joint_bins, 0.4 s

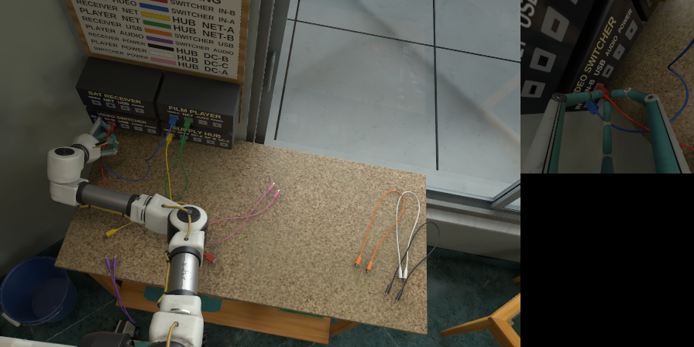R joints 63 -1 -89 80 14 -84 -91, 706 164 182, 74 -4 -67, -67 3 -74, 18, tips 0 -15 199, 13 7 200, -13 8 200. Torso joints 453. Base. Camera 21 -298 1419, 45 -3 -89, 11 -99 8

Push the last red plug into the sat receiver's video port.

126 130 128 140 126 118 130 25 128 128 128 128 128 128 128 128 128 128 128 128 128
